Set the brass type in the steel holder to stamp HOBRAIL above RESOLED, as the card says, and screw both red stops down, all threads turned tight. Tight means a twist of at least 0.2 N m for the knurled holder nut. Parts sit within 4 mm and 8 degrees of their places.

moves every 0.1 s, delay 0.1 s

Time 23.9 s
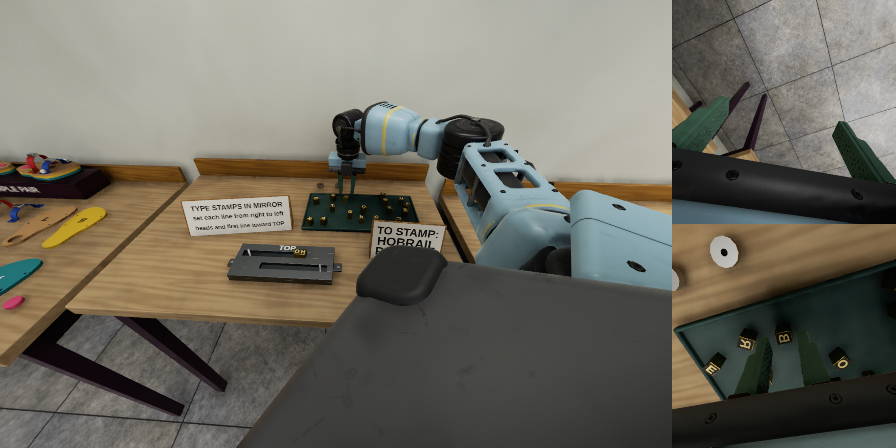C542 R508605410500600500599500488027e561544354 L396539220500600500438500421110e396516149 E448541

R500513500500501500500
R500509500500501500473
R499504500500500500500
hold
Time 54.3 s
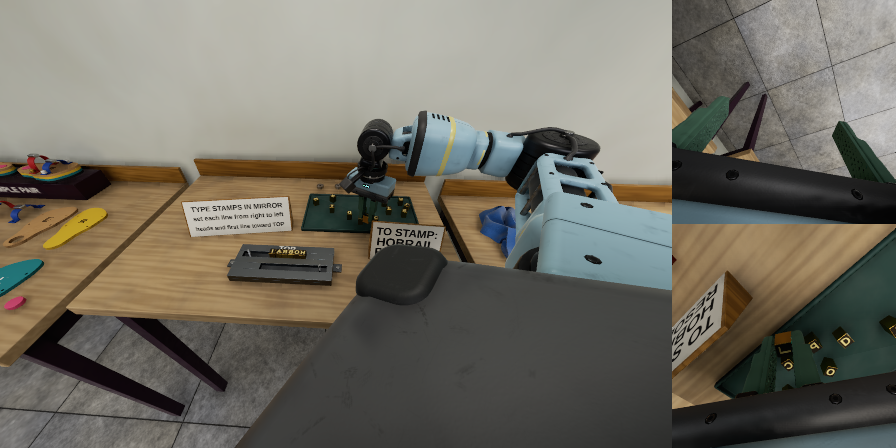C542 R515599368500600500422500562017e585546346 L396540220500600500438500421110e396516149 E448541

R444498480499526501500
R444499481500526501500
R444502480500525500500
R444503480500525500500
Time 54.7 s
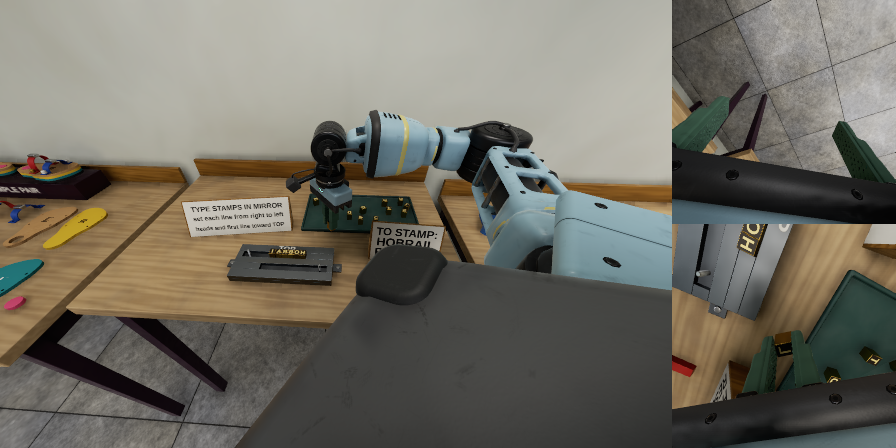C542 R490598359500600500451500587017e563545354 L396540220500600500438500421110e396516149 E448541

R444504480500526501500e445500506
R445504481500526501500e446499502
R446504481500525501500
R456504484500520500500
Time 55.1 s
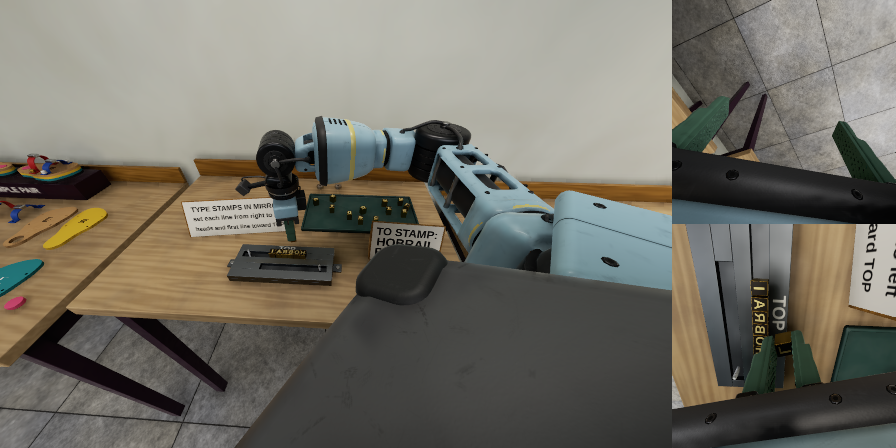C542 R465600351500600500487500599017e539546355 L396540220500600500438500421110e396516149 E448541

R468502489500515500500
R484501495500508501500
R496500499
R500500500
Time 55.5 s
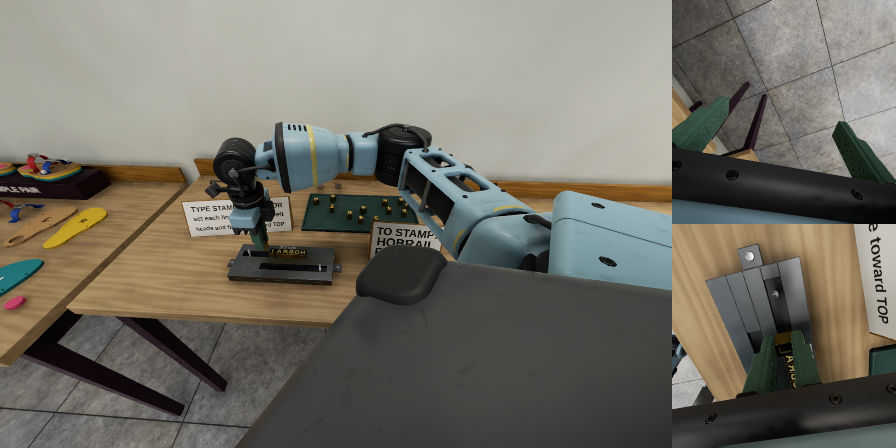C542 R454601347500600500506500600017e531547354 L396540220500600500438500421110e396516149 E448541

hold
hold
R501503500
R502506501
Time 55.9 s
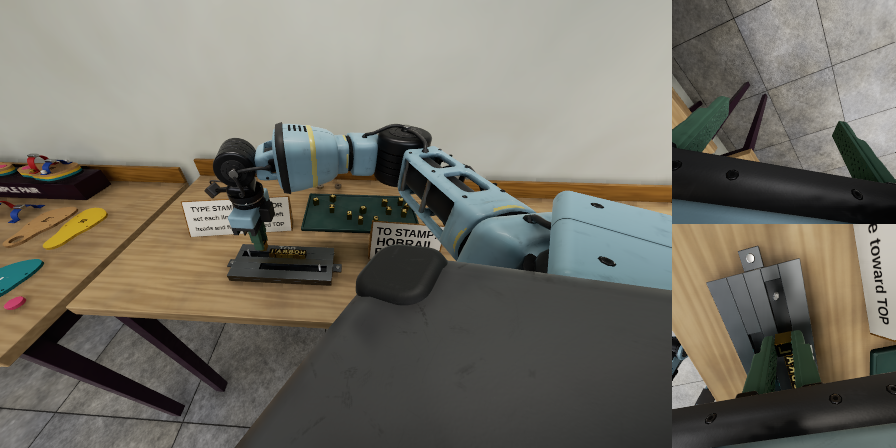C542 R454601347500600500505500600017e530547354 L396540220500600500438500421110e396516149 E448541

R501510501
R500513500
R500514500
R501512500
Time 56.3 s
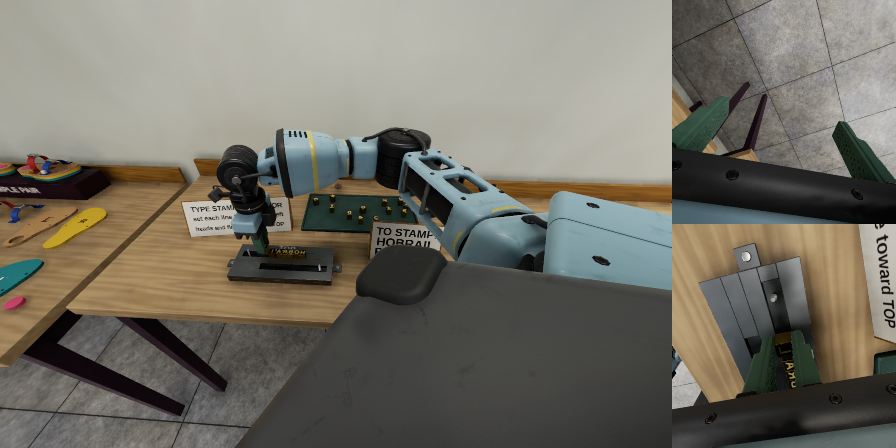C542 R454606347500600500505500600017e531549354 L396540220500600500438500421110e396516149 E448541

R502508500
R503506500
R503503500
hold
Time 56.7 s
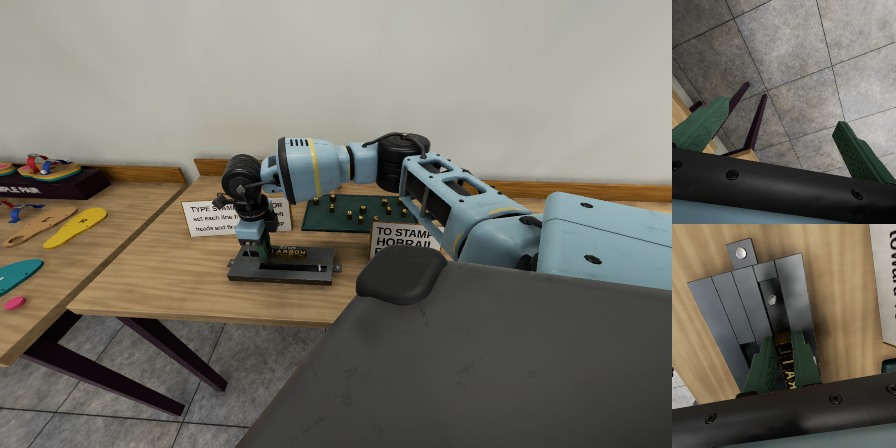C542 R455609347499600500505500600017e532550354 L396540220500600500438500421110e396516149 E448541

hold
hold
R501502500500500499510
hold
R501502500
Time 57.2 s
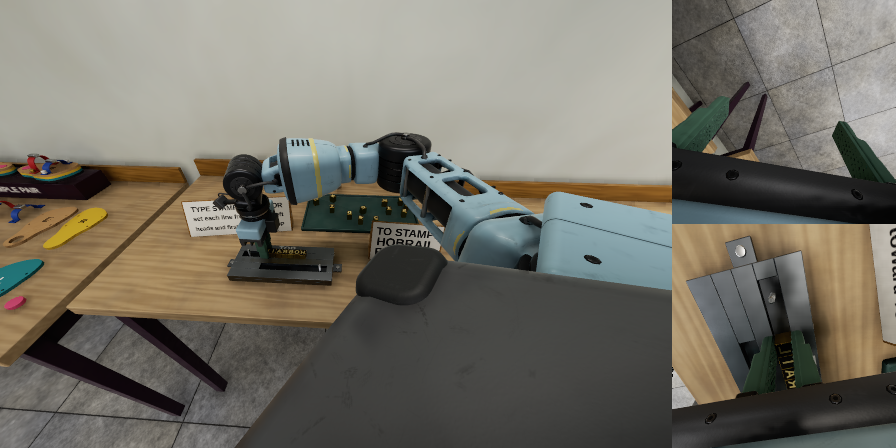C542 R455609347500600500505500600025e532550354 L396540220500600500438500421110e396516149 E448541

hold
R501495500
R503486502
R512482509
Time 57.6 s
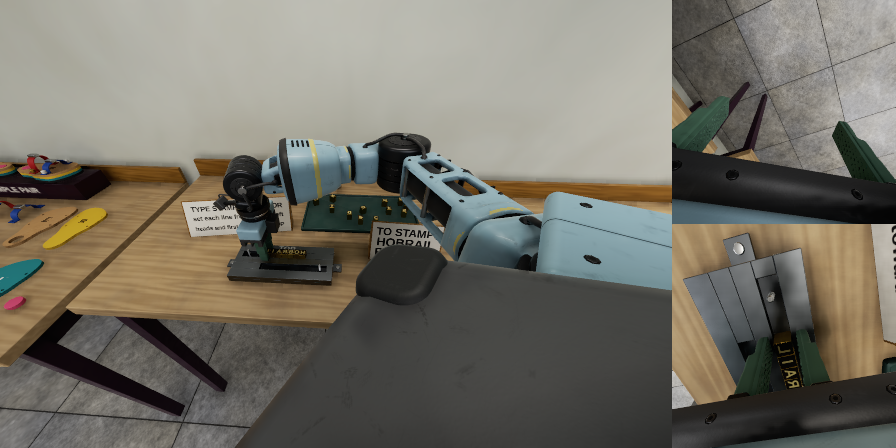C542 R456608347500600500505500600027e532549354 L396540220500600500438500421110e396516149 E448541

R526486519
R537490528500499500500e538492504
R544492533500498500500
R547494534500498500500
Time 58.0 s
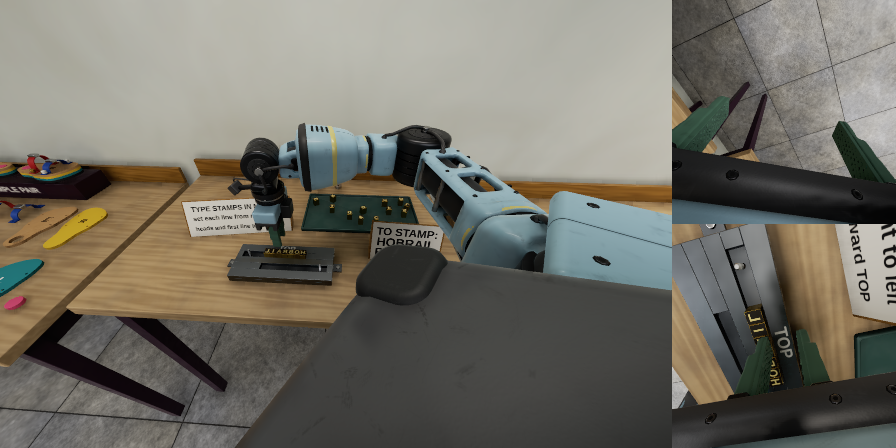C542 R468602356500600500504500600027e547546355 L396540220500600500438500421110e396516149 E448541

R547496535500498500500
R548499535
R548502536500498499500
R548505535
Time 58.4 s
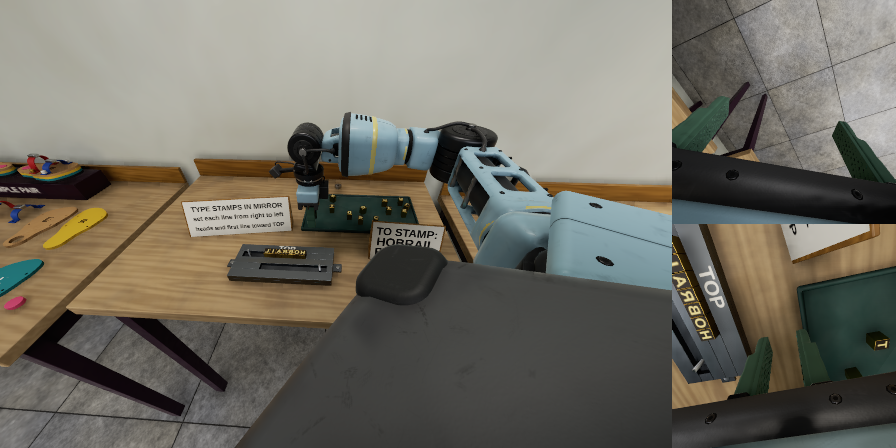C542 R489601371500600500502500600027e566546353 L396540220500600500438500421110e396516149 E448541

R547507535500499500500
R541506530501498500500
R532505523
R519503514
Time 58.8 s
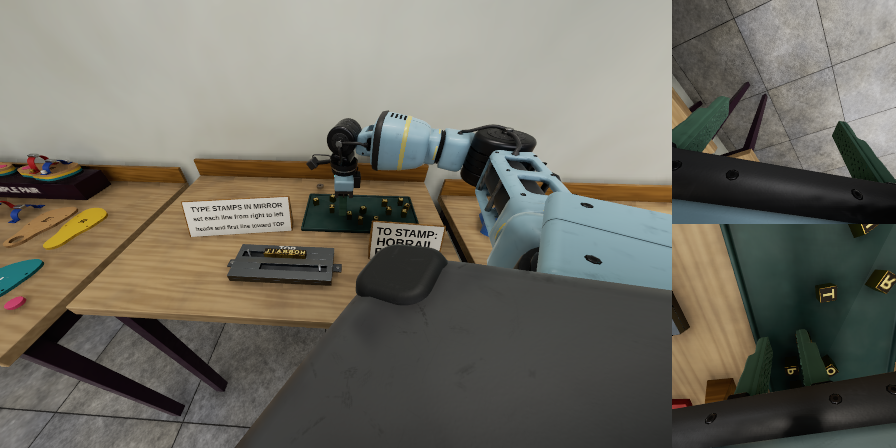C542 R508604385500600500499500600027e577547350 L396540220500600500438500421110e396516149 E448541

hold
hold
hold
R500501500
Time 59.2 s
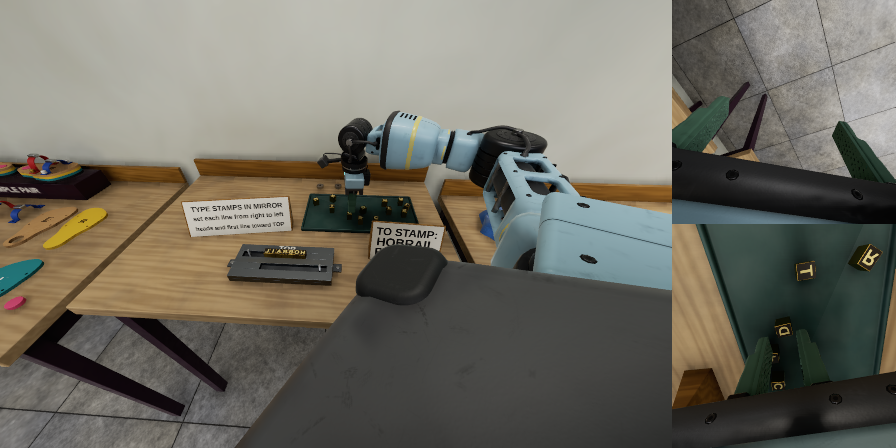C542 R511604388500600500499500600027e578547350 L396540220500600500438500421110e396516149 E448541

R500502500
R500505500
R500509500
R500514500
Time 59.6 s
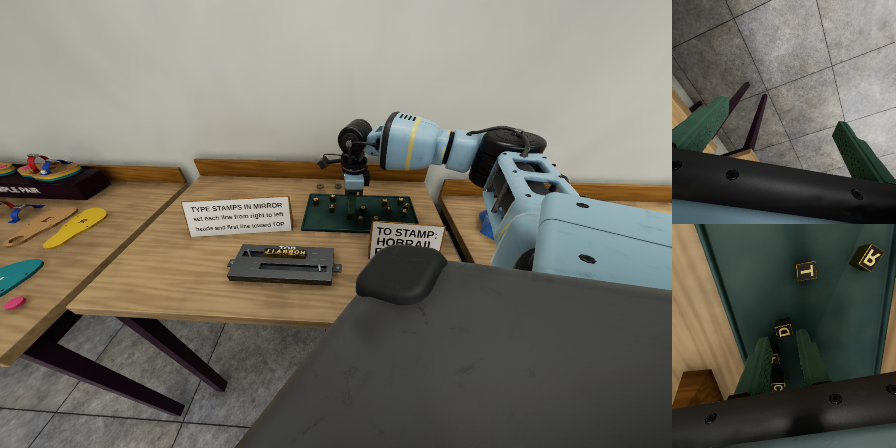C542 R511606388500600500499500600027e578547350 L396540220500600500438500421110e396516149 E448541

R500514500
R499510500
R500506500500499500473
R500503500
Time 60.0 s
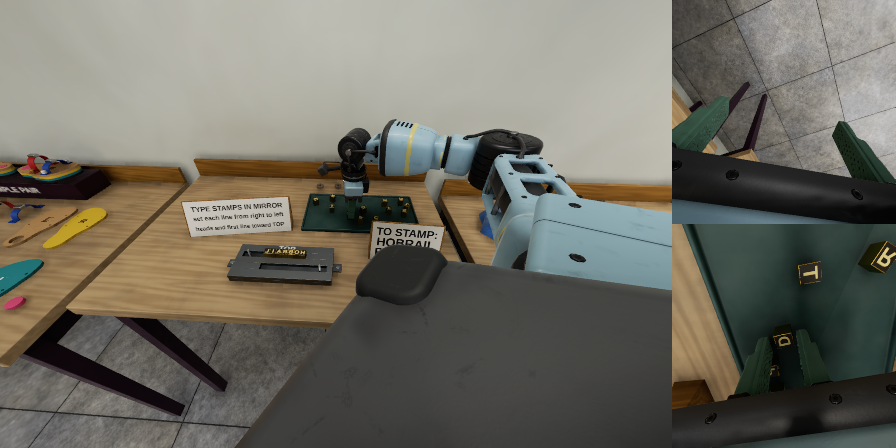C542 R511611388500600500499500600027e577548350 L396540220500600500438500421110e396516149 E448541

R500501500500500500500
R500500500
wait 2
R500496500
R500489500e501494500
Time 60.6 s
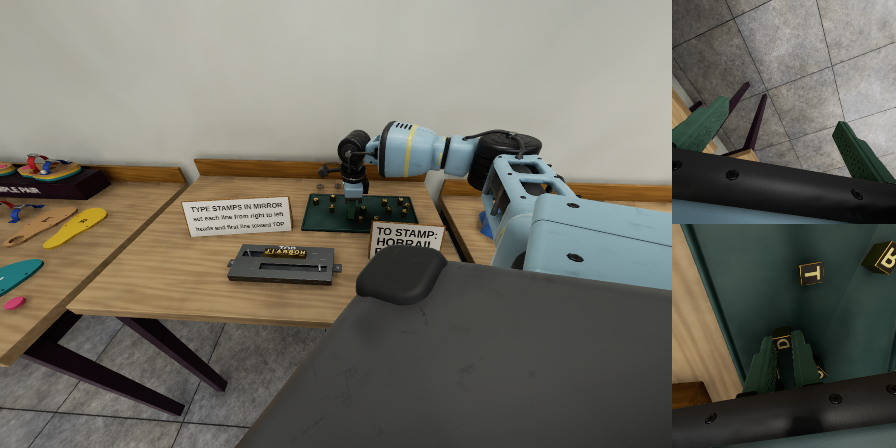C542 R511611388500600500498500600017e578548350 L396540220500600500438500421110e396516149 E448541

R498482499
R496478496
R487481488
R474487476500501500500
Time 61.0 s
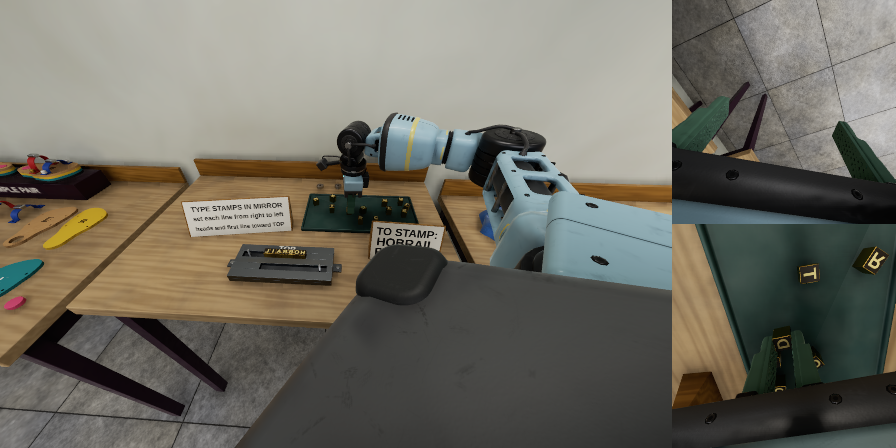C542 R510603386500600500498500600017e577546350 L396540220500600500438500421110e396516149 E448541

R463491466500502500500
R458492461499502500500
R457493459499502500500
R457495459e466496508
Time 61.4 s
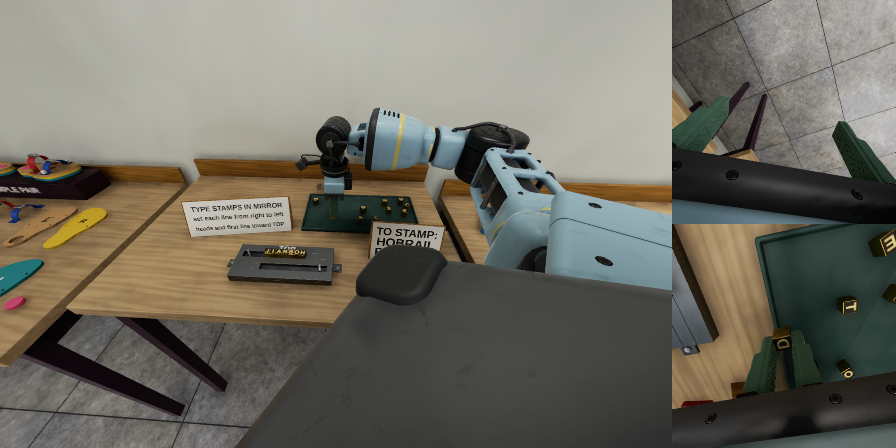C542 R494599371500600500501500600017e566546353 L396540220500600500438500421110e396516149 E448541

R457498459500502500500
R456500459
R457502459499501501500
R457505459499502501500
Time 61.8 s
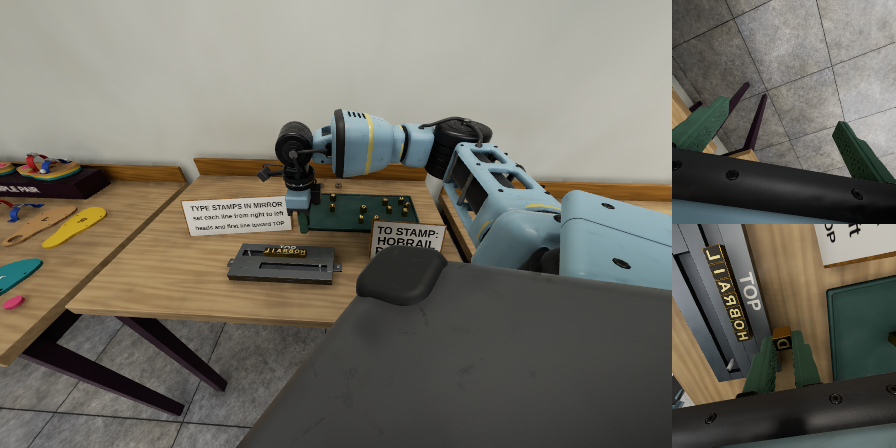C542 R475598353500600501503499600017e549545355 L396539220500600500438500421110e396516149 E448541

R460506462
R466505467500501500500
R476503477500501500500
R489502490e486498497
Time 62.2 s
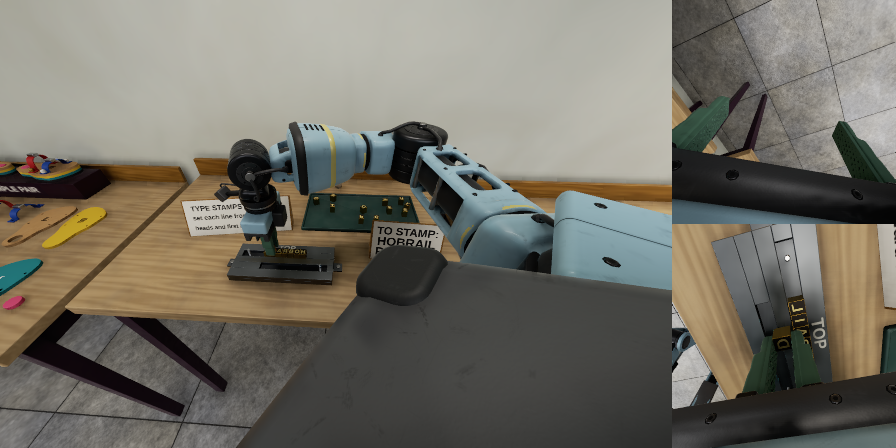C542 R459600338500600500505500600017e533546354 L396539220500600500438500421110e396516149 E448541

R497501498
hold
hold
hold
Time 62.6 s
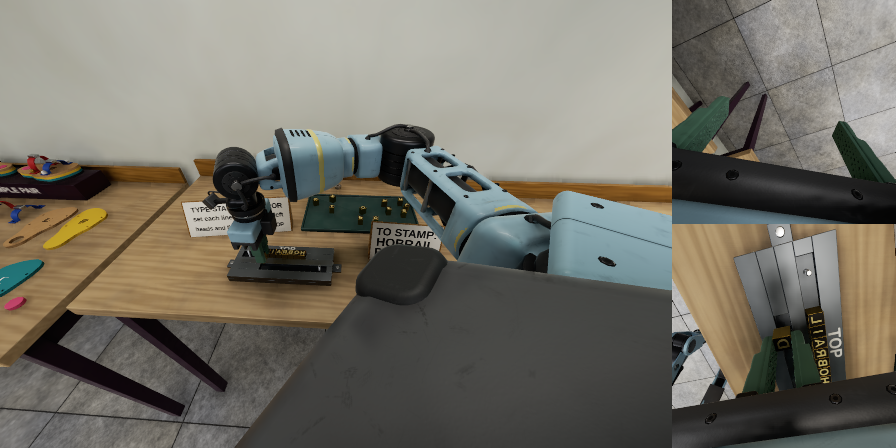C542 R457601337500600500506500600017e532547354 L396540220500600500438500421110e396516149 E448541

hold
R500502500
R500506501
R499511501
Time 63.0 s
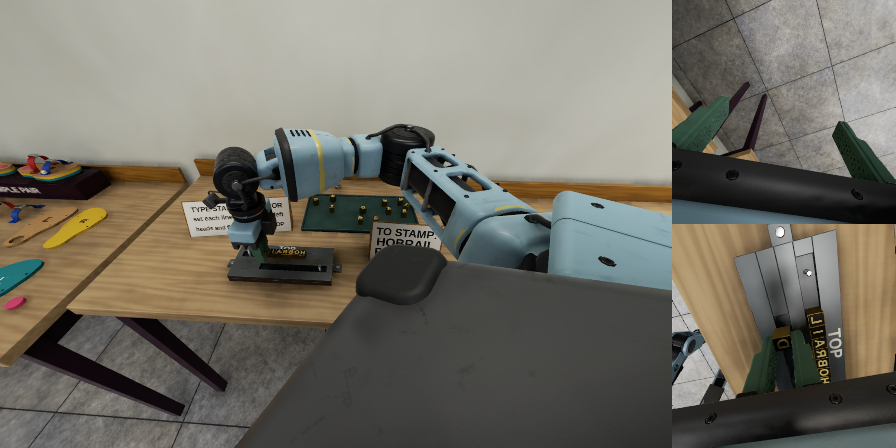C542 R457602337500600500506500600017e532547354 L396540220500600500438500421110e396516149 E448541

R499514500
R500514500
R500511500
R499508500
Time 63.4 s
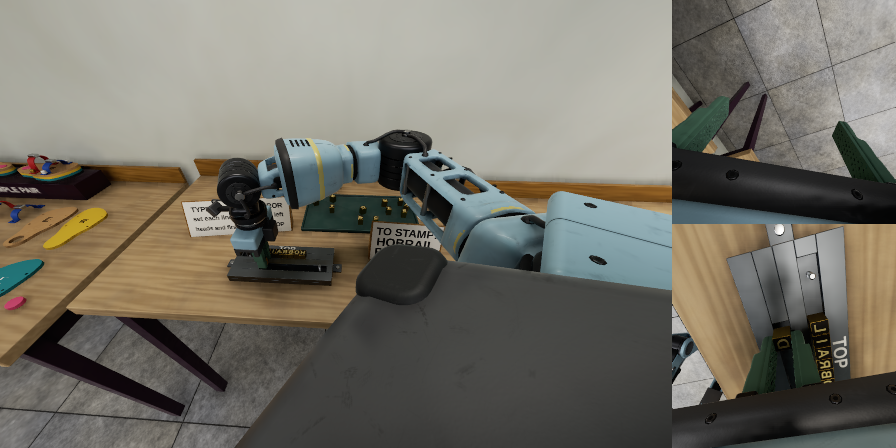C542 R457608337500600500506500600017e532550354 L396540220500600500438500421110e396516149 E448541

R497507500
R497504500
R498501501
hold
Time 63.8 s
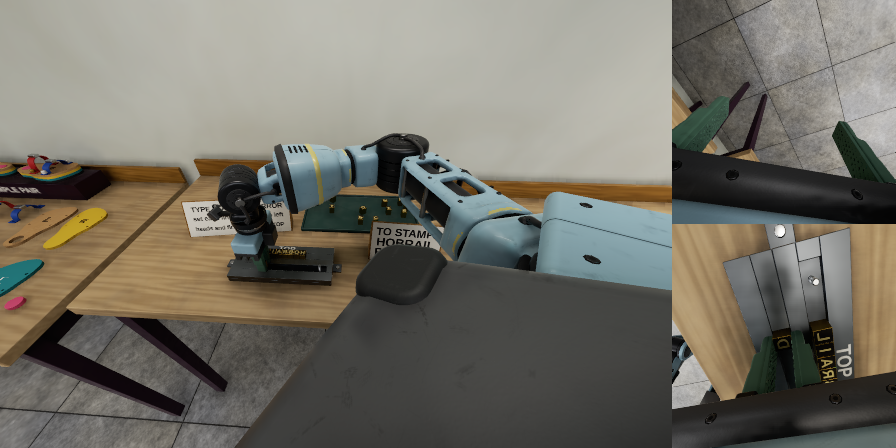C542 R456610337500600500506500600017e530550354 L396540220500600500438500421110e396516149 E448541

hold
R500501500500500500510
hold
hold
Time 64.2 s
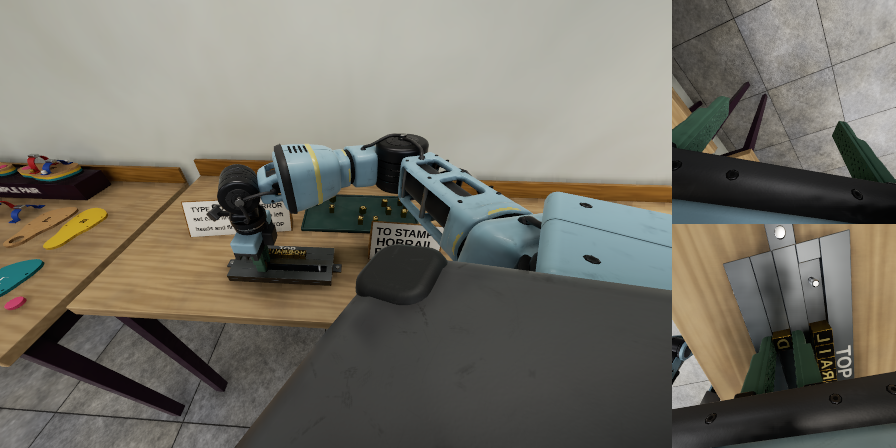C542 R456610337500600500506500600027e530550353 L396540220500600500438500421110e396516149 E448541

hold
R500498500
R502490502500501500500
R506483505500504500500
R518485514500510500500
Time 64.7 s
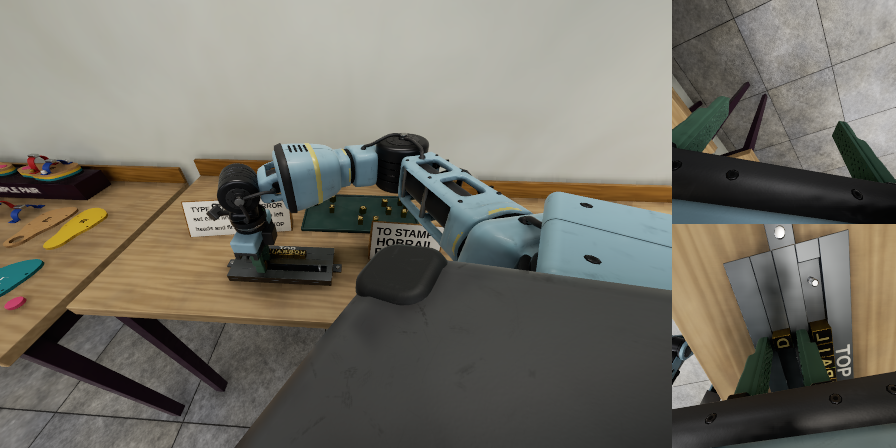C542 R456607338500600500507500600027e532549354 L396540220500600500438500421110e396516149 E448541

R531491524500517500500
R540494532500522500500
R545495536500525500500e548494501
R547495537500527500500
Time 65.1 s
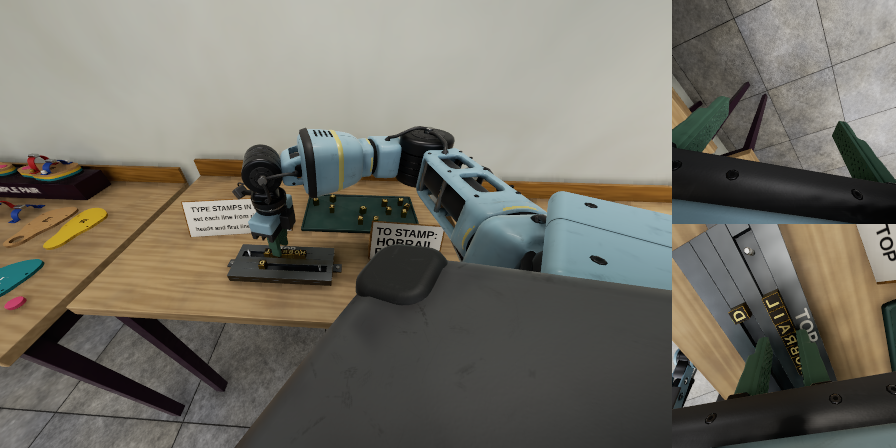C542 R470603349500600500533500594027e550547355 L396540220500600500438500421110e396516149 E448541

R547495537500527500500
R547497536500526499500
R547496537500526500500
R547498538500526500500
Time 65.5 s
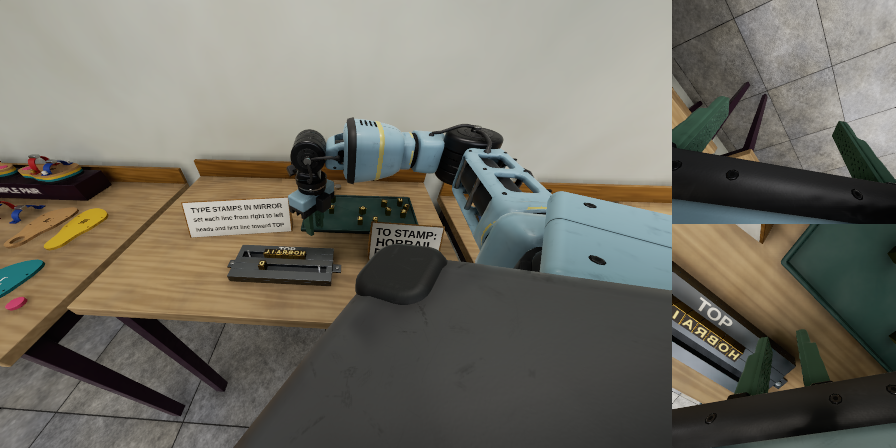C542 R491602365500600500568500573027e569547353 L396541220500600500438500421110e396517149 E448541

R547501537500526500500
R546502536500526499500
R546503536500526499500
R546504536500526500500
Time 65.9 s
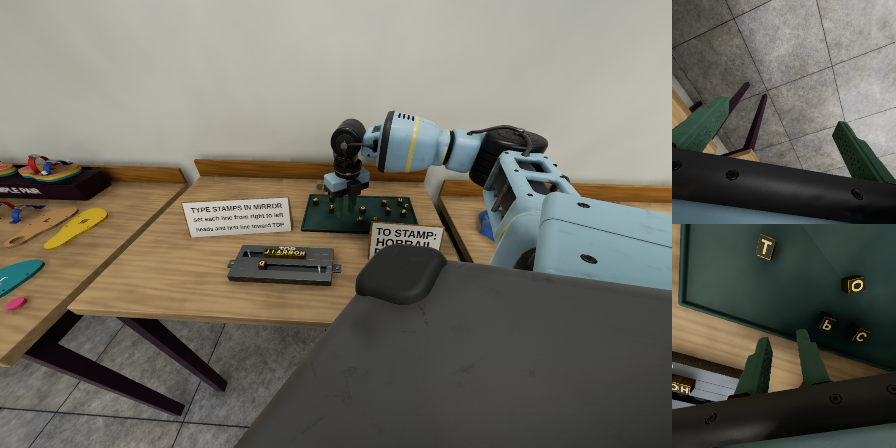C542 R511602381500600500591500541027e582546348 L396541220500600500438500421110e395517149 E448541

R547505536501526500500
R546505536501525500500
R544505535500524500500
R534503527500519500500
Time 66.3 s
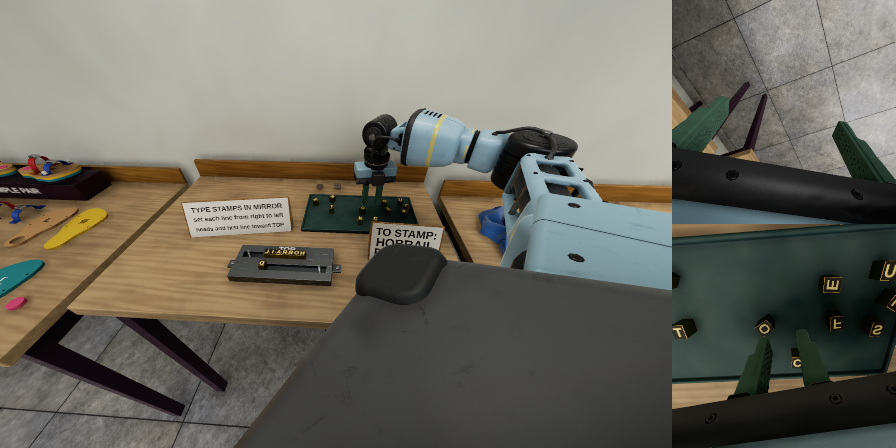C542 R532604397500600500600500502027e588546345 L396541220500600500438500421110e395517149 E448541

R524502518500513499500
R511501509501506499500
R503500503501502500500
hold
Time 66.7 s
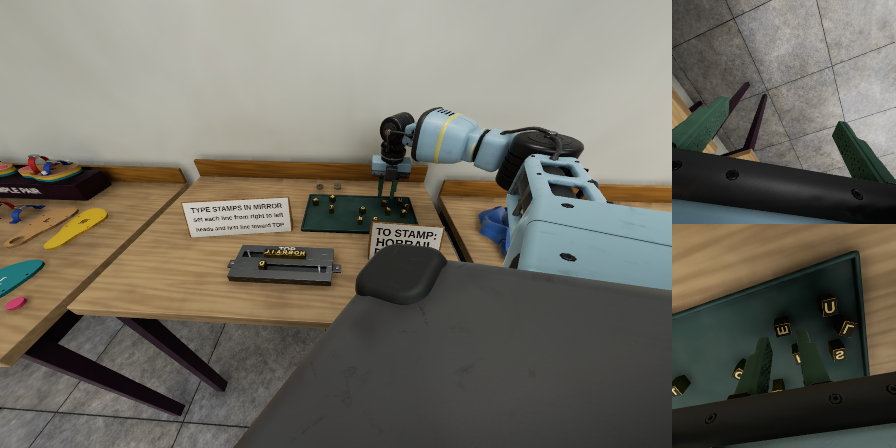C542 R540605404500600500599500486027e589546344 L396541220500600500438500421110e396517149 E448541

hold
hold
hold
R500503500
R500507500
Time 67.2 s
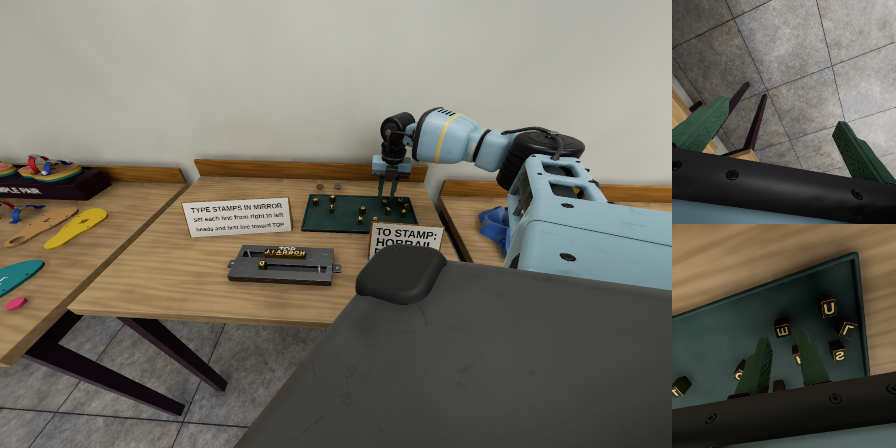C542 R540605404500600500599500485027e589546344 L396541220500600500438500421110e396517149 E448541

R500512500
R500515500
R500513500
R500508500500500500473
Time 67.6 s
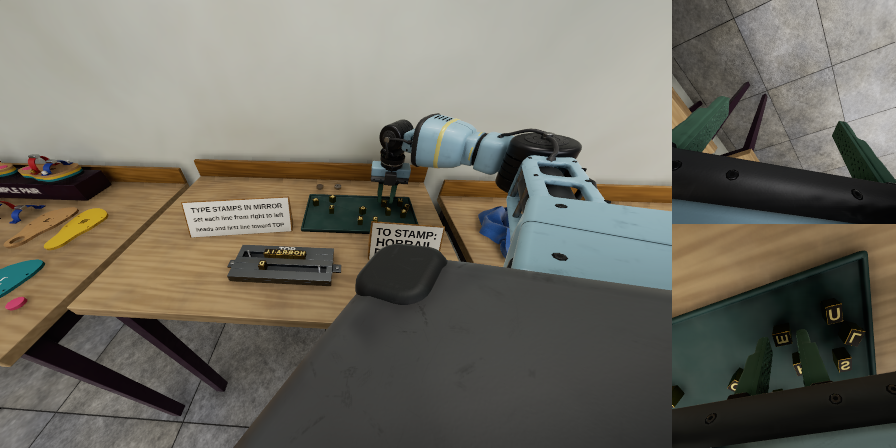C542 R540611404500600500599500485027e589547345 L396541220500600500438500421110e396517149 E448541

R500504500
hold
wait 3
R500499499
R500493500
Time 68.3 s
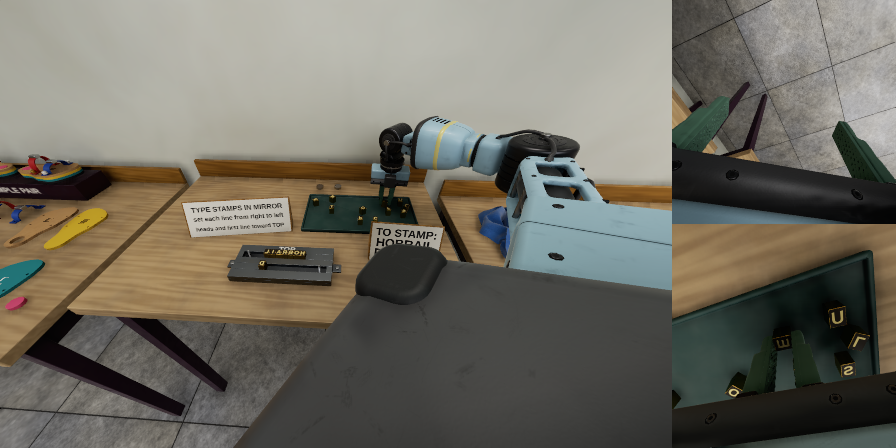C542 R540612404500600500599500486017e589547345 L396541220500600500438500421110e396517149 E448541

R499485500
R497480497500498500500
R492480493500495500500
R479485484500488500500
